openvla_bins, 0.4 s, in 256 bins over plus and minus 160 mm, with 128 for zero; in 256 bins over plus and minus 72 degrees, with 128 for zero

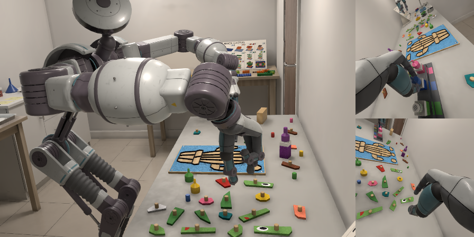R 153 125 803, 9 95 29, 76 -25 60, 25, tips 21 26 154, 23 89 155, 9 54 93. L 252 -25 1596, 9 95 29, -10 -28 95, 10, tips 22 -37 153, 25 -79 154, 9 -55 79. Base. Camera 557, -8 -95 -29

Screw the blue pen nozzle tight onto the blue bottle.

128 128 128 128 128 128 54 128 128 128 128 128 128 128 128 128 128 129 127 133 183 144 0 128 128 128 128 128 128 128 128 128 128 128 128
